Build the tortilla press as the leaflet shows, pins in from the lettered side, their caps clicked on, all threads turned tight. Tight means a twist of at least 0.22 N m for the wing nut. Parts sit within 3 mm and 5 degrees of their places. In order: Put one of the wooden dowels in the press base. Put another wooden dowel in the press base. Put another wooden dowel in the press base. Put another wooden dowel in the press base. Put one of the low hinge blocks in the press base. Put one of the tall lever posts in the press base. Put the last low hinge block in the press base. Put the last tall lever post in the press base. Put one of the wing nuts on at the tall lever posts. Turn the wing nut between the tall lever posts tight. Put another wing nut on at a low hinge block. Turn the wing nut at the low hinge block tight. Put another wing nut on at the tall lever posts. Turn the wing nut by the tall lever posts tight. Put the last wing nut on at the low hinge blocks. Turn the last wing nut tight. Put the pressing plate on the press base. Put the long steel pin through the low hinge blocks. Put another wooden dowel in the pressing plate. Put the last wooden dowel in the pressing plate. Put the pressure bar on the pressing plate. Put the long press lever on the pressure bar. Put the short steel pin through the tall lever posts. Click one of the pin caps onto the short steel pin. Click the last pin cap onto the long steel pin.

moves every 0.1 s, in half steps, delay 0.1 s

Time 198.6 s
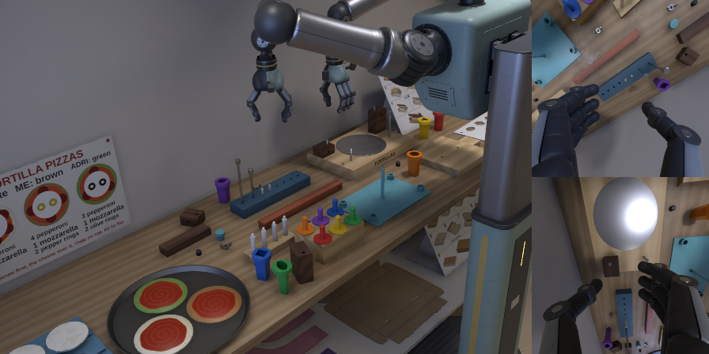C528 R541676704501600497567497426052t500464644i523534646m500534647r477534647e608576724 L487655639501600500400501498062t500541644i523461646m500461647r477461647e496570567

B497562500
B497565500
B497565500
B498566500
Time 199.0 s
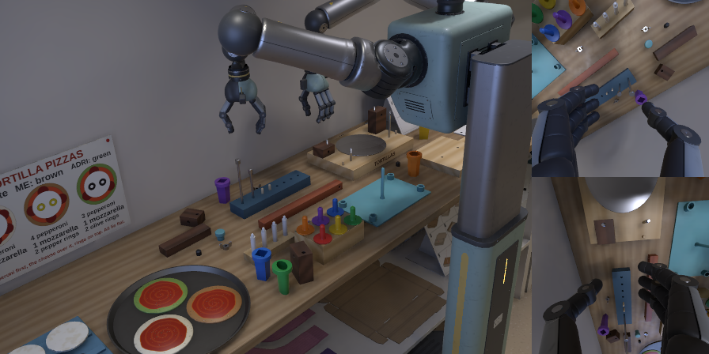C528 R522676684501600497567497426052t500464644i523534646m500534647r477534647e589576704 L467655620501600500400501498062t500541644i523461646m500461647r477461647e476570548

B498567500
B497567500
B497567500
B497568499
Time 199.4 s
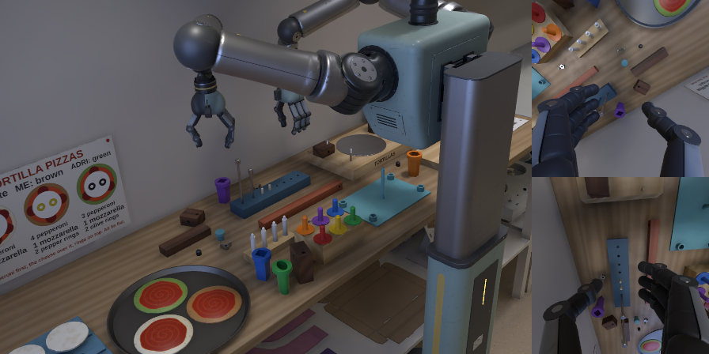C528 R500677664501600497567497426052t500464644i523534646m500534647r477534647e568576684 L446655600501600500400501498062t500541644i523461646m500461647r477461647e455570528

B498568500
B497568500
B497567500
B497566500
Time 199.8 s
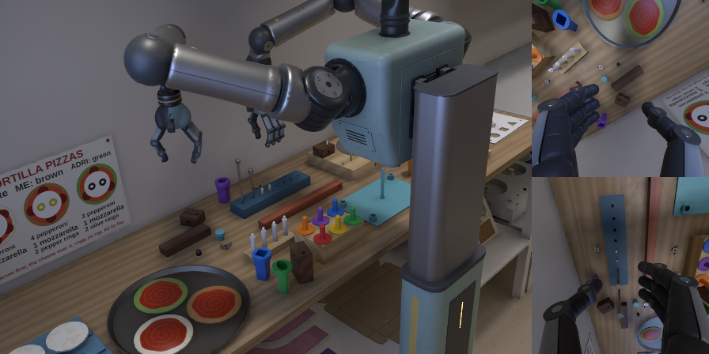C528 R482676646501600497567497425052t500464644i523534646m500534647r477534647e546576664 L427655582501600500400501498062t500541644i523461646m500461647r477461647e434570508

B498564500
B498563500
B498561500
B497559500
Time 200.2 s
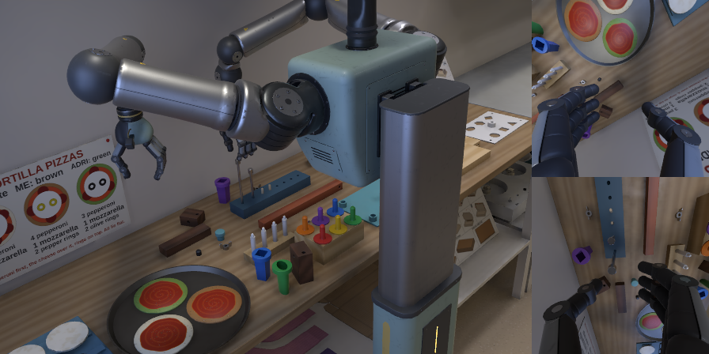C528 R462676627501600497567497425052t500464644i523534646m500534647r477534647e527576645 L407655563501600500400501498062t500541644i523461646m500461647r477461647e414570489

B497558500
B498556500
B498553500
B498552500
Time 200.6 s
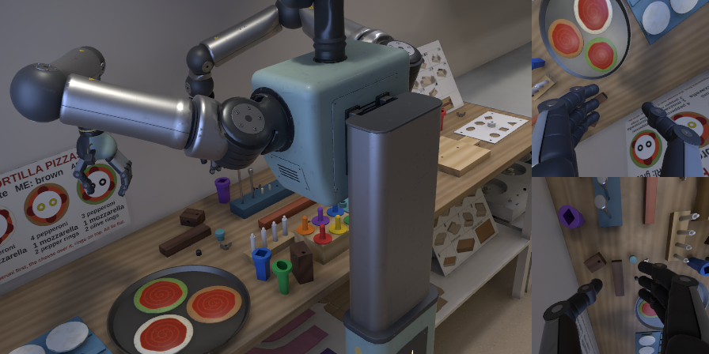C528 R444676609501600497567497425052t500464644i523534646m500534647r477534647e509576628 L389655545501600500400501498062t500541644i523461646m500461647r477461647e396570472

B498549500
B498545500
B498541500
B499539500
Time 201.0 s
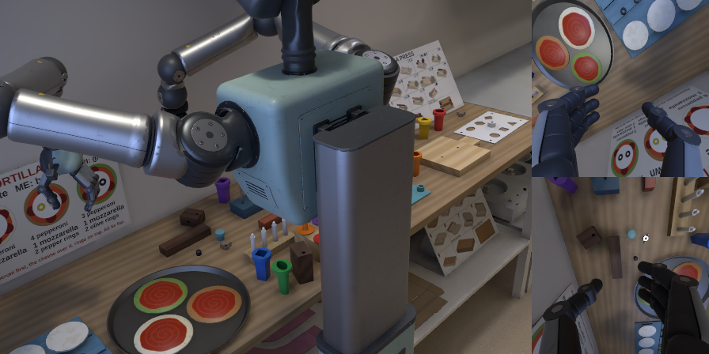C528 R428676595501600497567497425052t500464644i523534646m500534647r477534647e494576614 L374655531501600500400501498062t500541644i523461646m500461647r477461647e381570458

B499536499
B499533499
B499528500
B499525501
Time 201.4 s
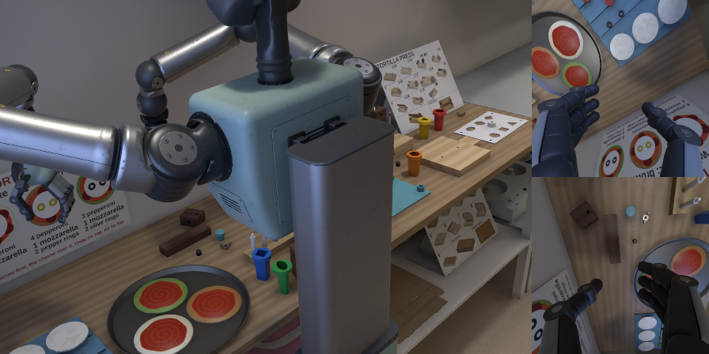C528 R418676585501600497566497425052t500464644i523534646m500534647r477534647e484576604 L363655521501600500400501498062t500541644i523461646m500461647r477461647e371570448

B499522500
B499518500
B499514500
B500509500
